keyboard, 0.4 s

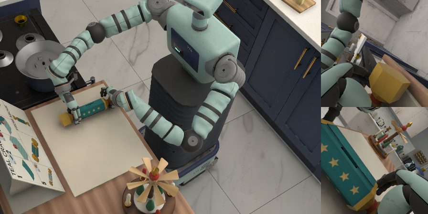R -210 1400 961, 3 97 -25, 57 -22 -79, 54, tips 12 6 105, 18 73 105, 4 72 105. L -79 1403 1057, -31 95 7, 49 23 -84, 54, tips 13 -6 105, 18 -73 105, 4 -73 105. Base. Camera 1433, 9 80 60, 99 -11 0

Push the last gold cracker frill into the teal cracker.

R> d1 r43 z26 thumb 1 -8 -1 index 0 8 -1 middle 0 9 1 L> d2 r41 w1 z26 thumb 0 9 -1 index 0 -10 -1 middle 0 -9 0
